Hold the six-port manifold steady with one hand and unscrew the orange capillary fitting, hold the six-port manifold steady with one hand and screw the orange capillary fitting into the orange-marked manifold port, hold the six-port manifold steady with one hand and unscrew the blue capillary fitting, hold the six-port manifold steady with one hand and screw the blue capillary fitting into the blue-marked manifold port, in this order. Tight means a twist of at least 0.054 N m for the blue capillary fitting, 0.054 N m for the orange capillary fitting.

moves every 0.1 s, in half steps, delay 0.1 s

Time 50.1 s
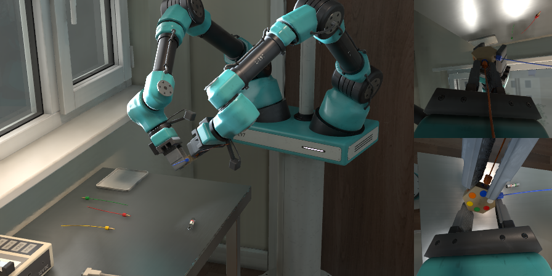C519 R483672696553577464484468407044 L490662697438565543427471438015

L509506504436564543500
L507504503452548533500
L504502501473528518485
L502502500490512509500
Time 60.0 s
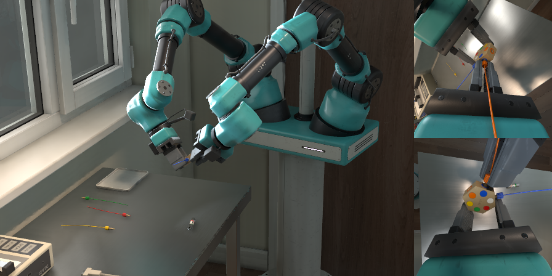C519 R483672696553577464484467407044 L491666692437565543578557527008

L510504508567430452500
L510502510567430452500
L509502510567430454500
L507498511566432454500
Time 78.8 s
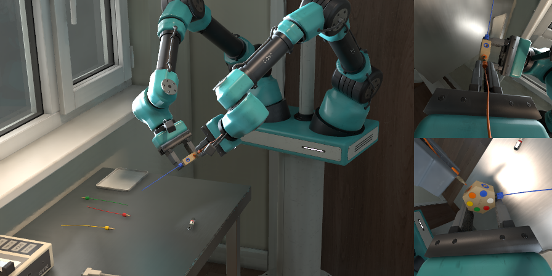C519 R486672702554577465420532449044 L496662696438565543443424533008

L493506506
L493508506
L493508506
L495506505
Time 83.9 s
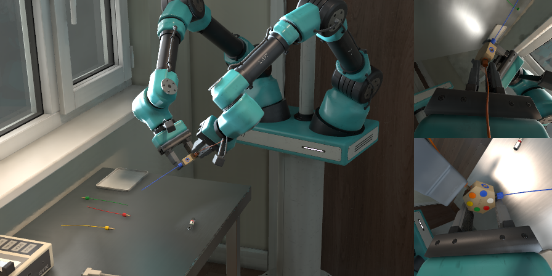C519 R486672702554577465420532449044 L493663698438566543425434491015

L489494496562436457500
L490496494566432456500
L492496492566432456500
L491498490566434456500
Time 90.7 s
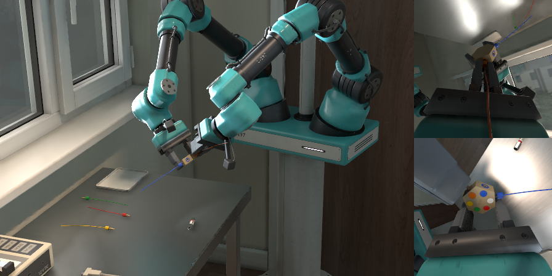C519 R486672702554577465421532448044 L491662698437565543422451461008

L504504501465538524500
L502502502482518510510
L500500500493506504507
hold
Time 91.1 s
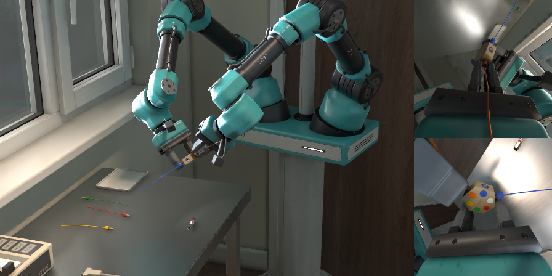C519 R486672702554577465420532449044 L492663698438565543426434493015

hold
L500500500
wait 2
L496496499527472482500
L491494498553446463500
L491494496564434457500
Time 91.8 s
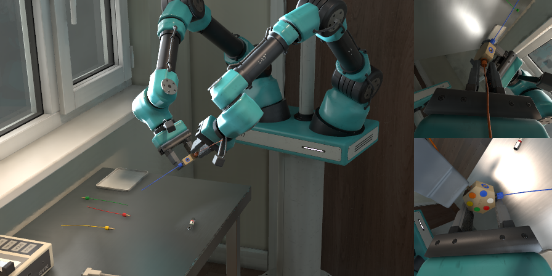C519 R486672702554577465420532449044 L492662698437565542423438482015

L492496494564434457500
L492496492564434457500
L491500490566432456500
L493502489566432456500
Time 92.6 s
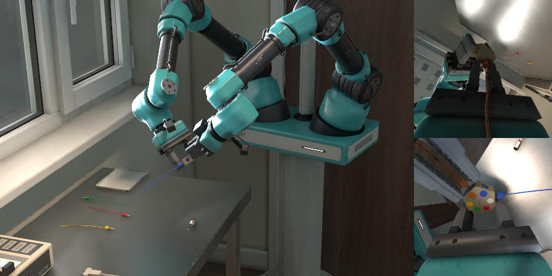C519 R486672702554577465420532449044 L489662694437565543483542411015

L502508491566432454500
L505510493567432454500
L505510495567430454500
L507510494567428454500
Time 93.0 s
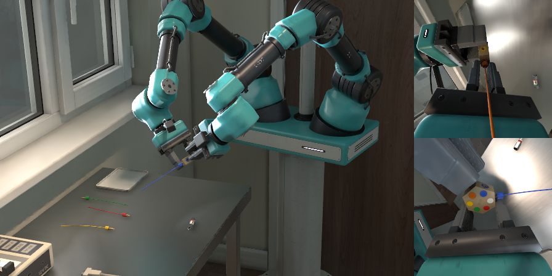C519 R486672702554577465420532449044 L489663692438565543542574448015

L507510496567428454500
L510508500569428453500
L511508504568430456500
L512506506568430456500
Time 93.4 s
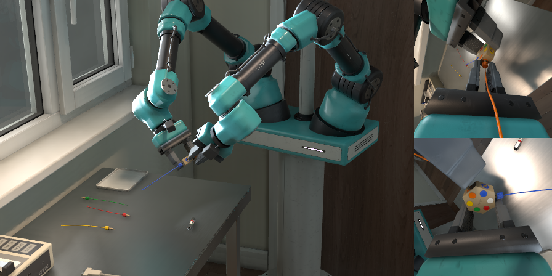C519 R486672702554577465420532449044 L491665692437565543577561518015

L510506508569430454500
L508502508567432454500
L506500509566432454500
L507498511566430454500
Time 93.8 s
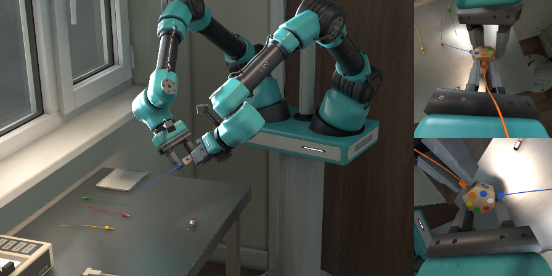C519 R486672702554577465420532449044 L493667693437565543564511576015

L505498511566430454500
L503496512566434456500
L501494512566434456500
L500492510566432456500
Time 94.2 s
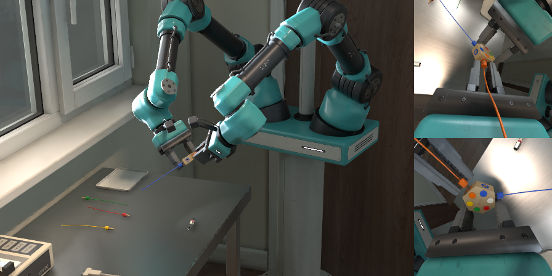C519 R486672702554577465420532449044 L494666696437565543513455588015

L498492509564434457500
L495492507562434457500
L497494505546452467500
L498496502527474482485
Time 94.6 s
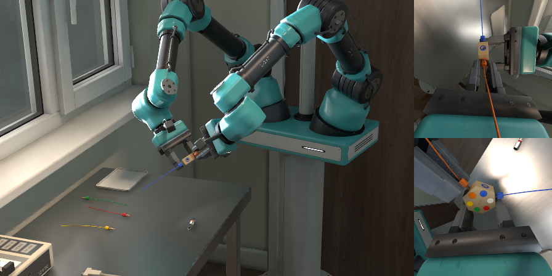C519 R486672702554577465420532449044 L494664698437565542455425549015

L498498500513488493500
hold
hold
hold
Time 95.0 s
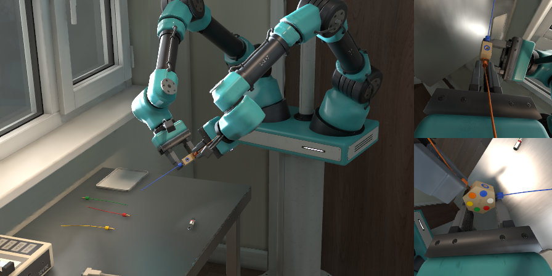C519 R486672702554577465420532449044 L493664698437565543443424533008

hold
L502504498473528518500
L503508495447556537500
L505508493436566543500
L502508491436566543500
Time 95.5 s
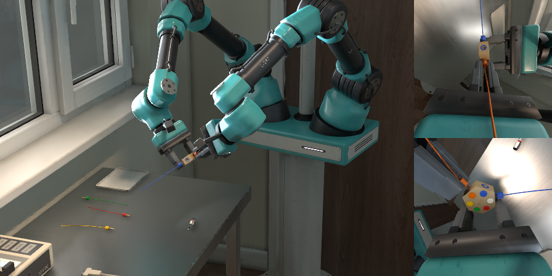C519 R486672702554577465420532449044 L494665697437565543470429563008

L500506490436566543500
L498506490434566544500
L495504489434568546500
L493504489433570546500
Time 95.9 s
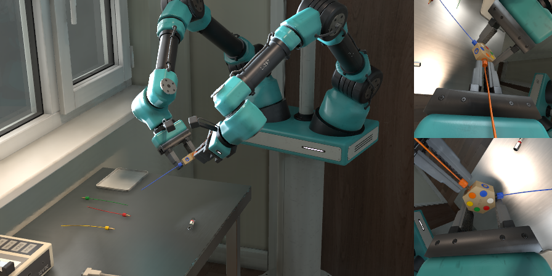C519 R486672702554576465421532449044 L494666695437565542528468591008

L493500489433570546500
L492498492433570546500
L490496492431570547500
L488494494431570547500
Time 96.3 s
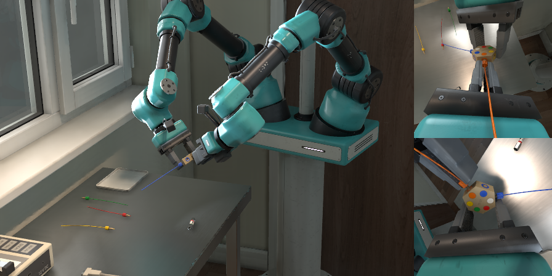C519 R486672702554577465421532448044 L493667692437565543572527564008

L489494496433570546500
L489494498434570546500
L490492502433570546500
L493490504433568546500
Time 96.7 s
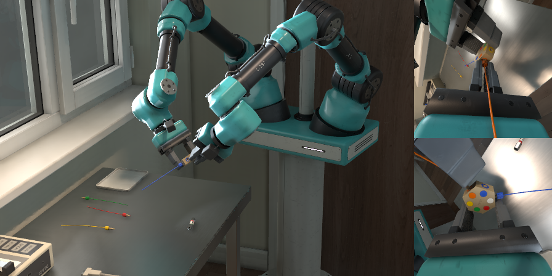C519 R486672702554577465421532448044 L490665691438565543571570497008

L493490506433570546500
L494490508433570546500
L496492509434568546500
L498492511436566543500
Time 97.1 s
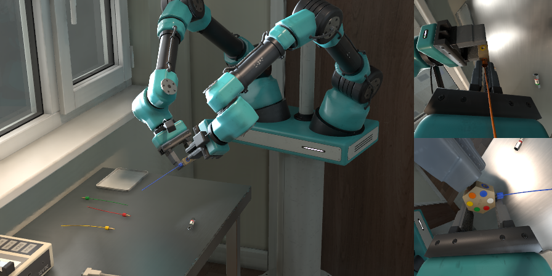C519 R486672702554577465421532448044 L489663693437565543526569433008

L500494510436566543500
L503494512436568543500
L505498511436566543500
L507498513434568546500
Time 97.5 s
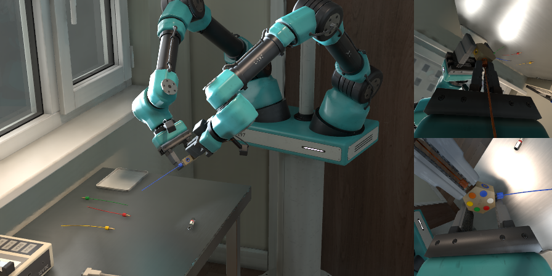C519 R486672702554577465421532448044 L489662695438565543467528410008

L507500511436566543500
L509502510434568544500
L508504508436566543500
L510506506436566543500
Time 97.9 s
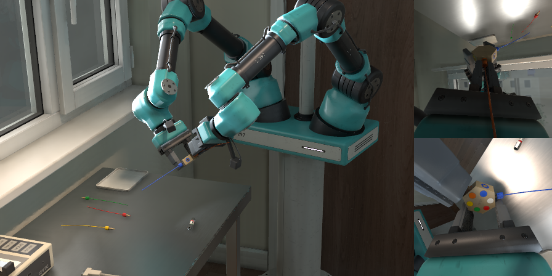C519 R486672702554577465421532448044 L490662697437565543427470439008

L509508504437564541500
L507506503454548531500
L504504501471528519510
L502502500487512507507
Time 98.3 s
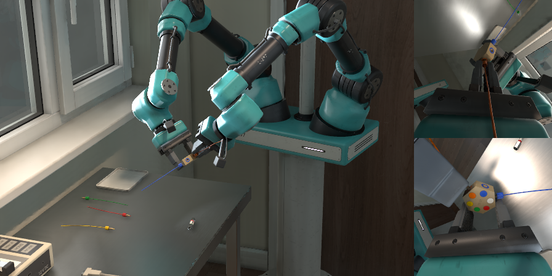C519 R486672702554577465420532449044 L492663698437565543425435489008

hold
L498500500500500500500
hold
hold
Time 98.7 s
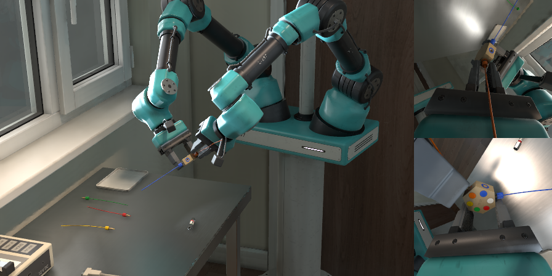C519 R486672702554577465420532449044 L492663698437565542426433493015

hold
L498496498527474482500
L493494497554446465500
L491494496562434457500
L490494494564432457500
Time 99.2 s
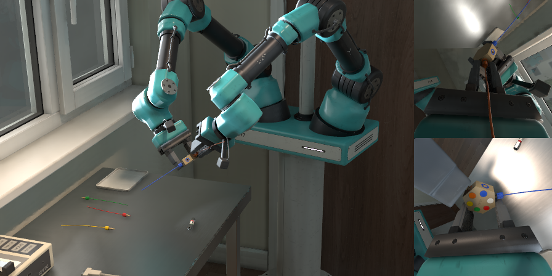C519 R486672702554577465420532449044 L491662698437565543422447467015

L490496492566434456500
L491500490566434456500
L493502489566432454500
L495502489564432455500
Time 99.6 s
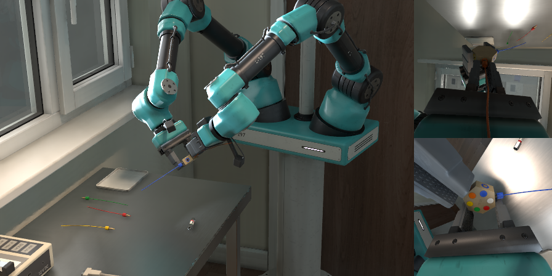C519 R486672702554577465420532449044 L489661696437565543444500417015

L497504488564434457500
L497506488564434457500
L500508490564434457500
L502506491566432456500
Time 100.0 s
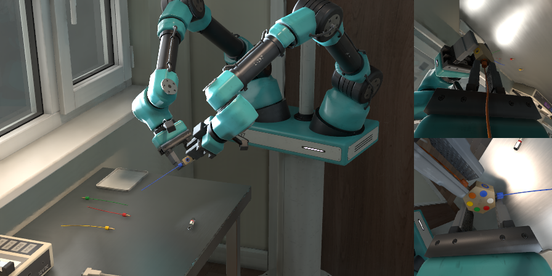C519 R486672702554577465420532449044 L489662694438566543498553415015

L505508493568430456500
L505510495566430454500
L507512496567430454500
L508510498567430454500
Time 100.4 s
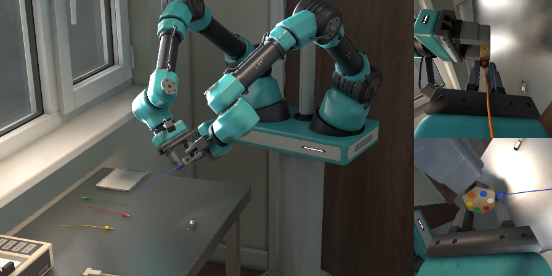C519 R486672702554577465420532449044 L489664692437565543555576464015

L510508500567430454500
L511506502566430456500
L511508504567430454500
L510506508567432454500
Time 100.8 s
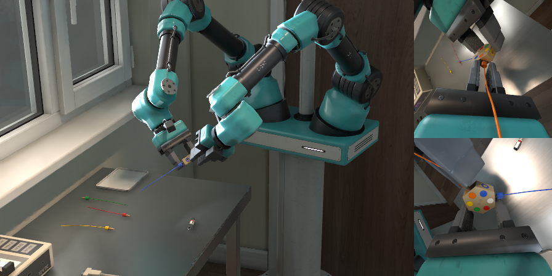C519 R486672702554577465420532449044 L492666692437565542578552536015

L508502508567430454500
L506500509567430454500
L507500511567430454500
L505496511564432457500
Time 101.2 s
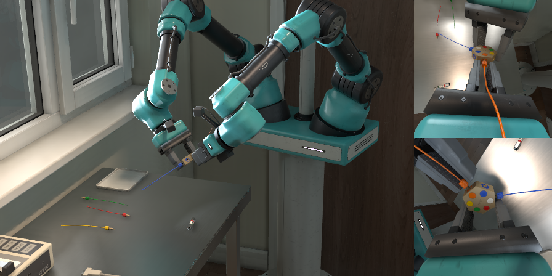C519 R486672702554577465420532449044 L493667694438565543553495585015

L503494512564432457500
L501494512566432456500
L500494510564434457500
L498492509564434457500
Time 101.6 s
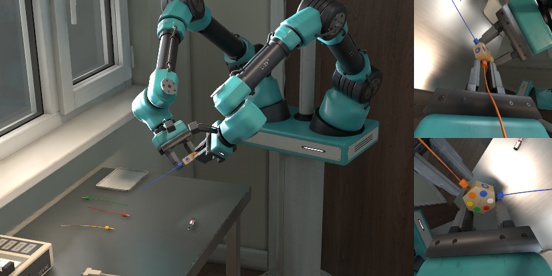C519 R486672702554577465420532449044 L494666696437565542497444582015

L495492507564436457500
L495492505548452467500
L497496503527472482485
L498498500511488493500
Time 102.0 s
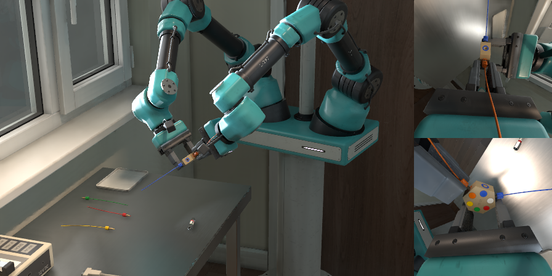C519 R486672702554577465420532449044 L493664698438565543448424540015

L500500500503496497500
hold
hold
hold
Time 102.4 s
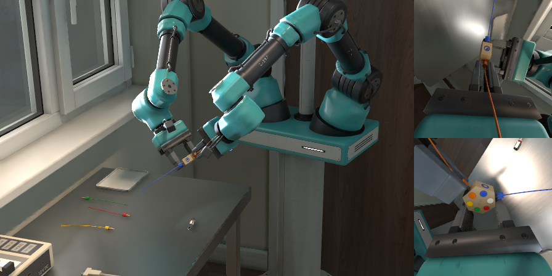C519 R486672702554577465420532449044 L493664698438565543443424533008

L503504497473528518500
L505508495447556537500
L505508493436566543500
L502508491436566543500
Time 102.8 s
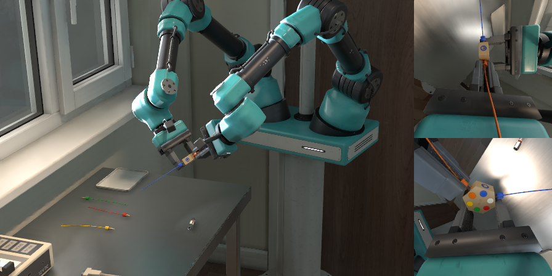C519 R486672702554577465420532449044 L494665697437565543470429564008

L500508490436566543500
L499506488434568544500
L497504488432568544500
L495502489433568546500
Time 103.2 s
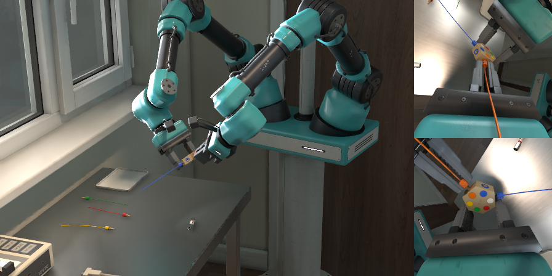C519 R486672702554577465421532449044 L494667695437565543529469590008

L493500489434568544500
L491498490432570544500
L492496492431570546500
L490496494433570546500
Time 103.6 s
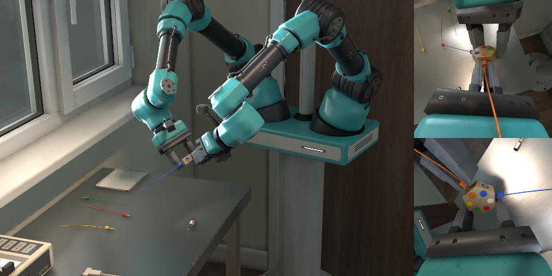C519 R486672702554577465421532448044 L492667693438565543572528564008

L491494496433570546500
L491492498433570546500
L492490500433570546500
L492490502433570546500
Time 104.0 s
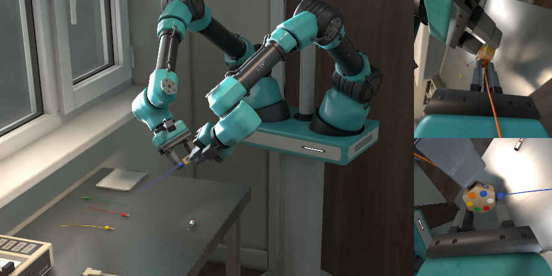C519 R486672702554577465421532448044 L490665692437565543571570498008

L493490504431570547500
L495490507433568546500
L498490509433570546500
L500492508436566543500
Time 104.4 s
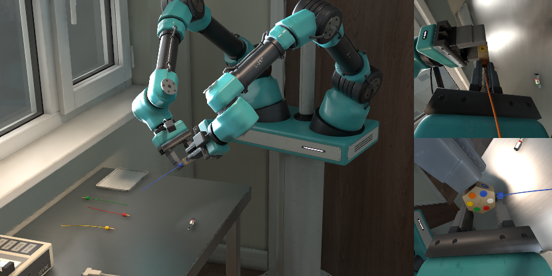C519 R486672702554577465421532448044 L489663693437565542526569433008

L500494510436566543500
L503494512434568544500
L505496511434568544500
L507498511436566543500
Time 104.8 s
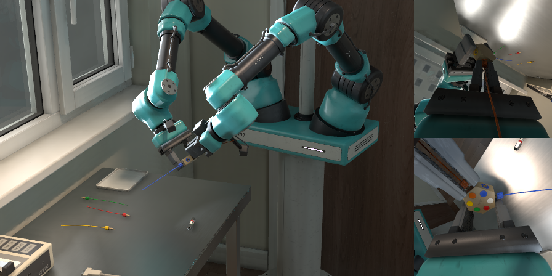C519 R486672702554577465421532448044 L489662695437565543467527410008

L509500510436566543500
L510502508436566543500
L510502508436566543500
L510504506434566544500
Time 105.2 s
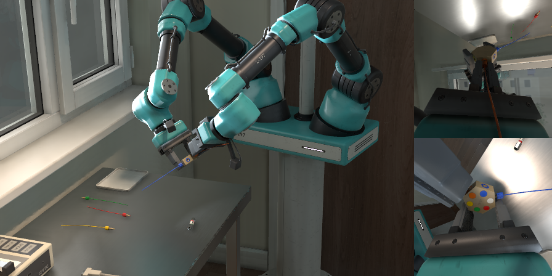C519 R486672702554577466421532448044 L490662697437565543427470439008

L509506504437564541500
L508506500454548531500
L506502499471528519510
L502500500487512507507
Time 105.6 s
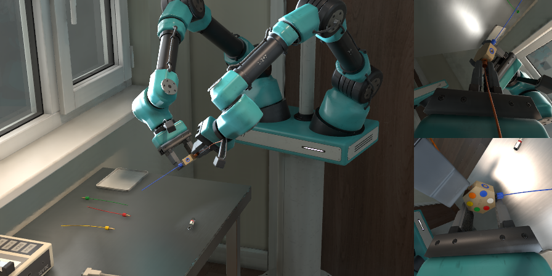C519 R486672702554577465420532449044 L492663698437565543425435489008

hold
hold
L500500500
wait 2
L496496499527472482500
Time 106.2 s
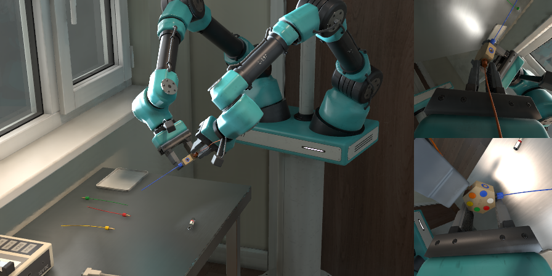C519 R486672702554577465420532449044 L492663698438565543426433493015

L491494498553444463500
L491494496562436457500
L492496494562434457500
L492498492564432457500
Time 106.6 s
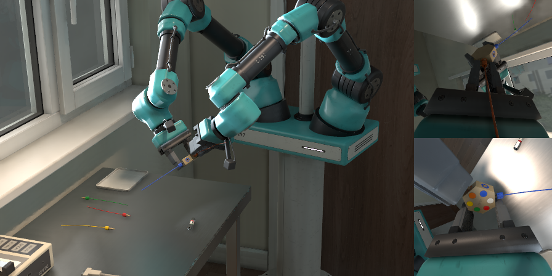C519 R486672702554577465420532449044 L491662697438566543425465444015

L492500492564434457500
L493500489566434456500
L493502489566432456500
L495504489564432457500
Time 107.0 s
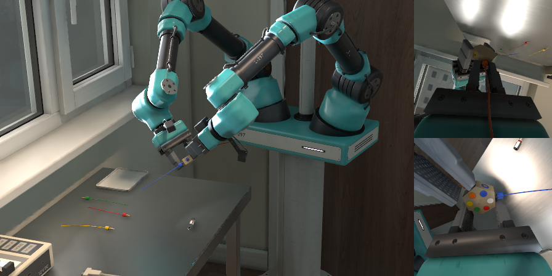C519 R486672702554577465420532449044 L489662695438565543461522410015

L497506488566432456500
L502506489566432456500
L502508491567432454500
L505508493567430454500
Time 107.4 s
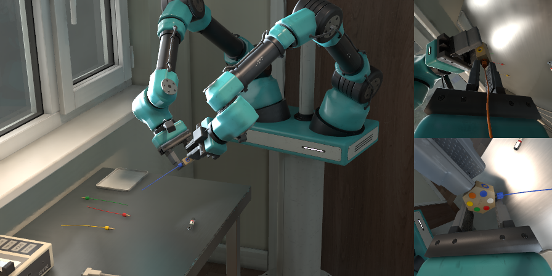C519 R486672702554577465420532449044 L489663693437565543520566428015

L505512493567430454500
L507510496566430454500
L508510498567430454500
L510508500567428454500
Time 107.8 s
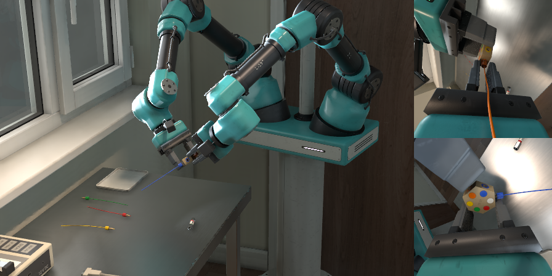C519 R486672702554577465420532449044 L490665692438566543569572490015

L511508502567430454500
L510506506569430453500
L510506508569428454500
L508502508566430454500
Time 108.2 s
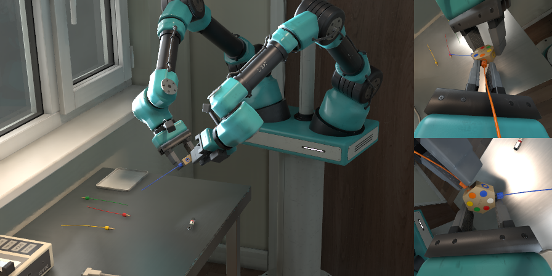C519 R486672702554577465420532449044 L492667693438565543574532559015

L508500508566430454500
L507500511566432456500
L505496511566432456500
L503494512566432456500
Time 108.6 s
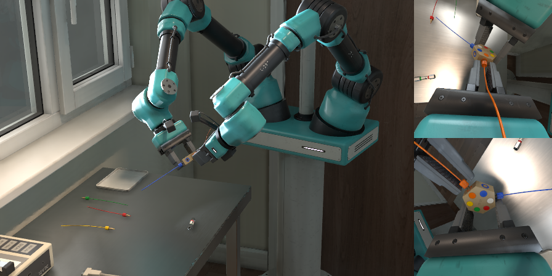C519 R486672702554577465420532449044 L494667695437565543535474590015

L501494512566432454500
L500494510566434454500
L498492509564434457500
L495492507562434457500
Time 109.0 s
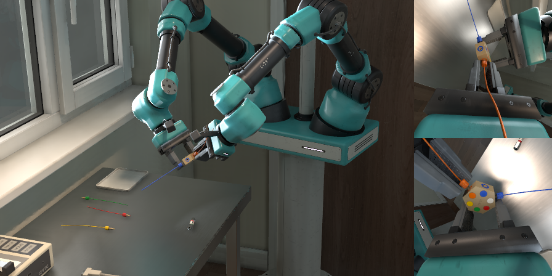C519 R486672702554577465420532449044 L494665697438565543475431568015

L495494505546452469500
L498496502527472482485
L500498500512488491500
hold
